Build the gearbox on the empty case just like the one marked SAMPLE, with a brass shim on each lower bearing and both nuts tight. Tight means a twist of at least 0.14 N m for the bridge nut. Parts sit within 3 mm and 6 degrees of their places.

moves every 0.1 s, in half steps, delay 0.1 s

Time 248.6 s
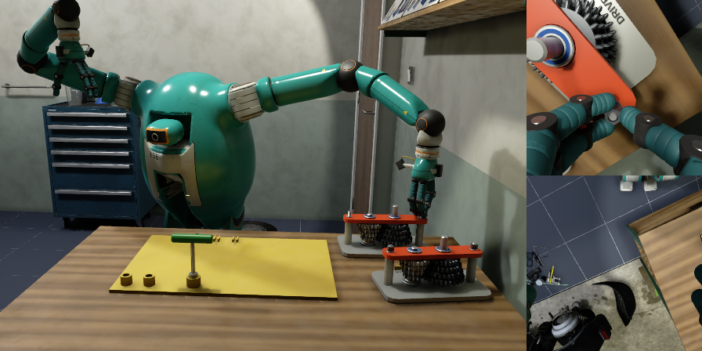C514 R360530607500600500589500455126t500425646i512574647m488574647e312506652 L607602551500600500578500562002t500512645i512493646m488494646e566516606

L501500498500618500500i500506498
L501500498498618499500t500493497
L499500497498618499500e503512508
L499500497500618500500
L499500497501618498500e504514506
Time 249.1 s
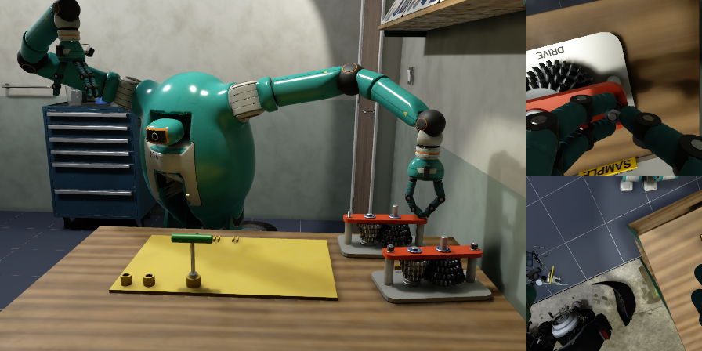C514 R360529607500600500589500455126t500425646i512574647m488574647e312506652 L607602551500600500591500459001t500512645i512493646m488494646e567519608

L499500497501618498500
L499500497500618500500
L498500499500618500500i500508497e503512508
L498500499500616500500
L498500499500616500500e503514510
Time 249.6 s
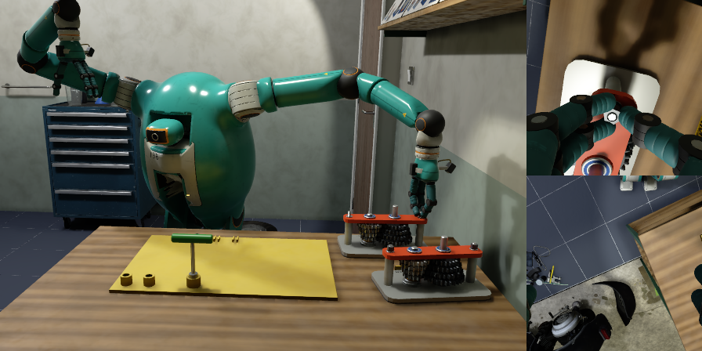C514 R360529607500600500589500455126t500425646i512574647m488574647e312506652 L607602551500600500504500400001t500512645i512493646m488494646e568522610

L498500499500618500500
L497500501499618502500
L497500501499618502500e503512510
L497500501500618500500
L497500501500618500500
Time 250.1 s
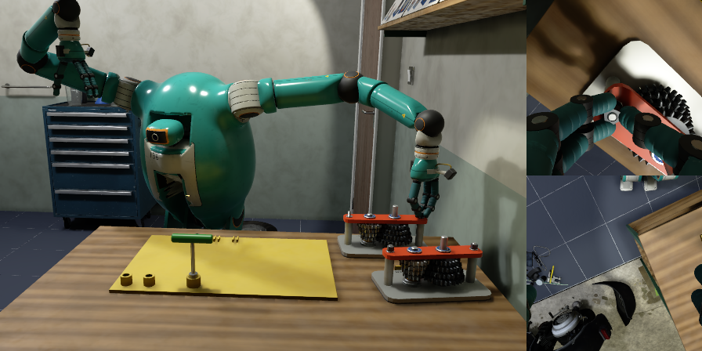C514 R360529607500600500589500455126t500425646i512574647m488574647e312506652 L607602551500600500413500450001t500512645i512493646m488494646e568525612

L499500502500618500500e501512507
L499500502500616500500
L499500502500610500500t500496499i500505498m500503499
L499500502500590500500t500499500i500501500m500501500e501508503
L499500502500562500500t500501500i500499500m500499500
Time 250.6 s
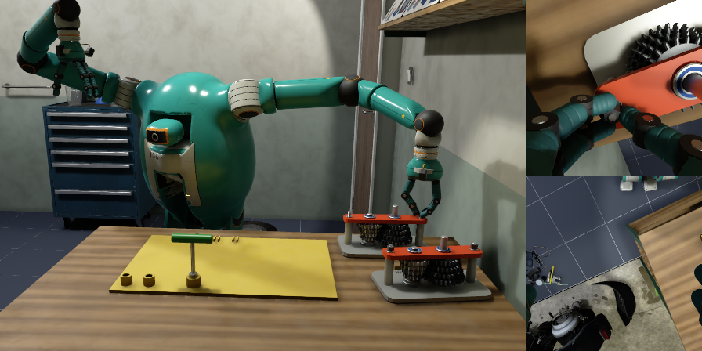C514 R360529607500600500589500455126t500425646i512574647m488574647e312506652 L607602551500600500415500553001t500512645i512493646m488494646e569527613

L499500502500530500500t500502500i500498500m500498500
Lt500504500i500497500m500496500
Lt500506500i500493500m500493500
Lt500503500i500491500m500490500
Lm500490500
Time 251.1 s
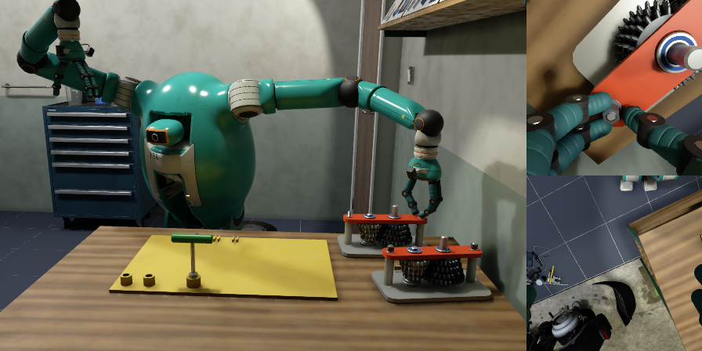C514 R360529607500600500589500455126t500425646i512574647m488574647e312506652 L607602551500600500433500574010t500517645i512489647m488490646e569528614

Li500497500m500495500
L501500498500480500500m500499500
L501500498500456500500
L500500500500424500500m500501500e501498498
L498500499500398500500
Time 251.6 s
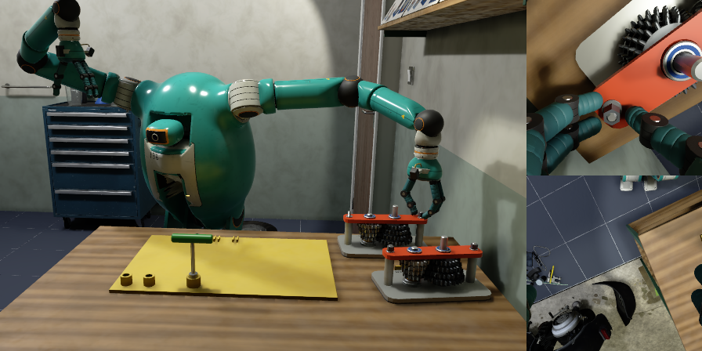C514 R360529607500600500589500455126t500425646i512574647m488574647e312506652 L607602551500600500422500563018t500518645i512482647m488482646e569527613

L499500497500386500500
L499500497500384500500e500494494
L502500496500384500500
L501500498500382500500
L503500499500382500500e498492495
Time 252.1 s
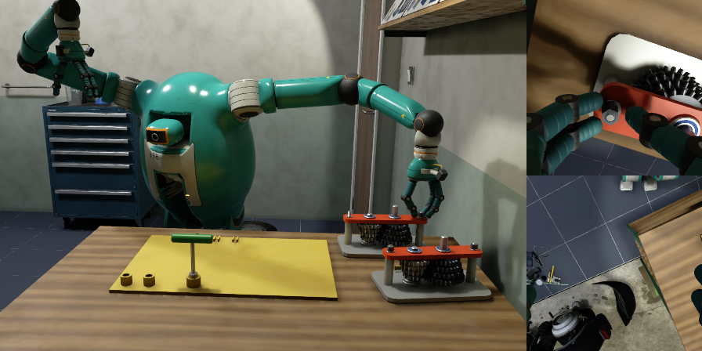C514 R360529607500600500589500455126t500425646i512574647m488574647e312506652 L607602550500600500406500466018t500518645i512483647m488483646e569526612

L501500498500382500500
L503500499500382500500
L503500499500382500500e498492495
L502500501500384500500
L502500501500384500500
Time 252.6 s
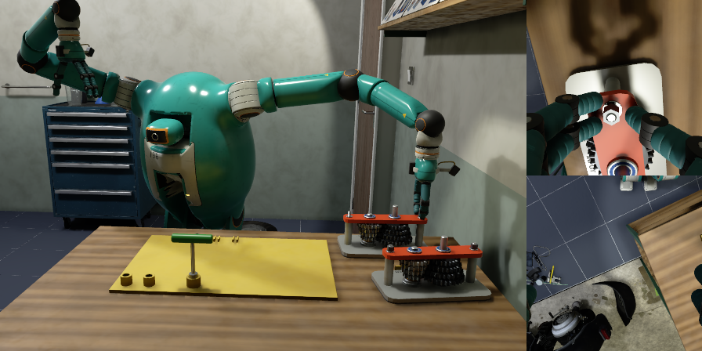C514 R360529607500600500589500455126t500425646i512574647m488574647e312506652 L607602550500600500487500401018t500518645i512483647m488483646e568523610

L502500501500382500500e497490492
L500500500500382500500
L500500500500382500500
L502500501500382500500e498492495
L502500501500382500500
